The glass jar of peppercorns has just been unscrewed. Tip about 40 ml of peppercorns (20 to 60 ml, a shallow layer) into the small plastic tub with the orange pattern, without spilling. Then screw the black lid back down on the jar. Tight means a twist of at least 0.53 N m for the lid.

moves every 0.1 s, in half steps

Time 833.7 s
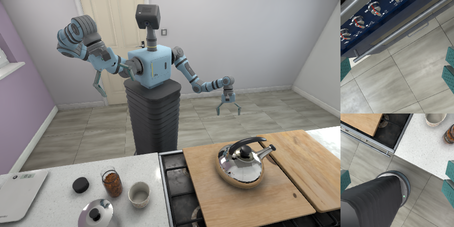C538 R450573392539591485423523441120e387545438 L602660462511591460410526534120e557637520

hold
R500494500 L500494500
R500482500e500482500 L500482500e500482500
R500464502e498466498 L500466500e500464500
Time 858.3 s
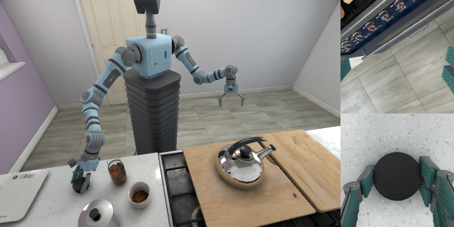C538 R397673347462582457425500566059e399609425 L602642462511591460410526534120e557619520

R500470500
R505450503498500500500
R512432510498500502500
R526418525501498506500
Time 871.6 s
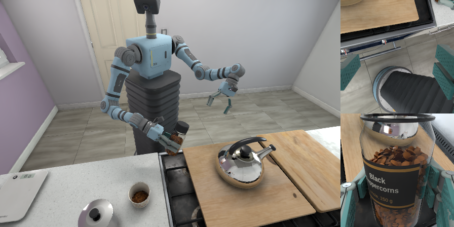C538 R510644382587538468482464408066e413629440 L566623429456579457411457512098e555599497

R557490544501476522500 L475484479495506511500
R557492544499476522500 L475486479495506511500
R557496544501478522500 L475486479497506510500
R555498545501480522500 L475486479497506510500
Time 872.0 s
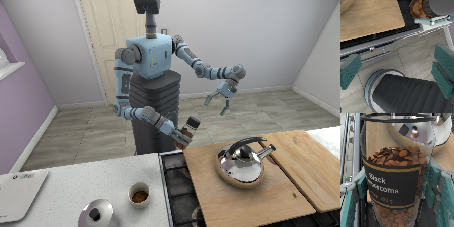C538 R521644391583552481502463407066e430633439 L561621424448575458415451517097e554594494

R555500547501480524500 L479486481497504508500
R553504547503482524500 L482488484497504507497
R547504546503484522500 L484490490499504504500
R538502541503486518500 L491494493498502502500
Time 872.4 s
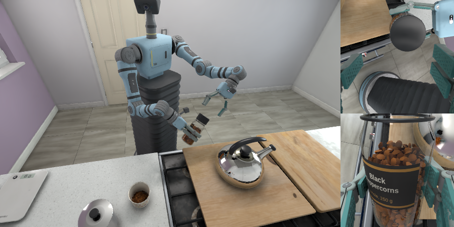C538 R533645400574567492521467408066e451633442 L557619421443571459418446521094e554589491

R527502533504490512500
R517500522503494508500 L498498500
R508498511
hold
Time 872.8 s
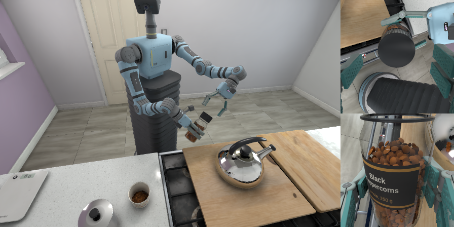C538 R537646405569572497528470409066e459632444 L557618420442571459419446521094e554589491

hold
hold
hold
hold
L498498502
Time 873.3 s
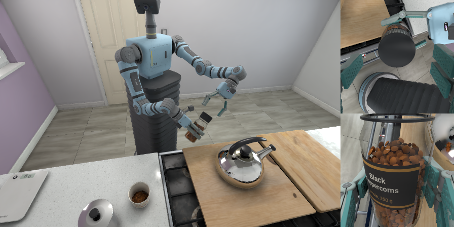C538 R537646405569572497528470409066e459632444 L557618420442571459418446521094e554589491

hold
L498498502
hold
hold
L498504498
